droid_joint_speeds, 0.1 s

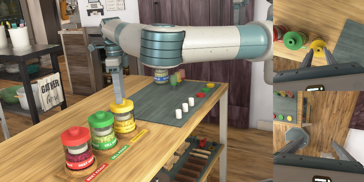R joints 117 86 -81 128 -65 116 -132, 348 -464 278, 0 0 -100, 0 -100 0, 128. L joints 107 64 -101 102 -82 92 -117, 569 428 160, 0 0 -100, 42 -91 0, 46. Torso joints 629. Base. Camera -35 1207 532, 53 -78 -34, -84 -53 -10

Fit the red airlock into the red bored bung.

[0.00, 0.00, 0.00, 0.00, 0.00, 0.00, -0.01, 0.00, 0.25, -0.26, 0.19, -0.03, 0.27, 0.34, 0.37, 0.64, 0.000, 0.000, 0.000, 0.00]
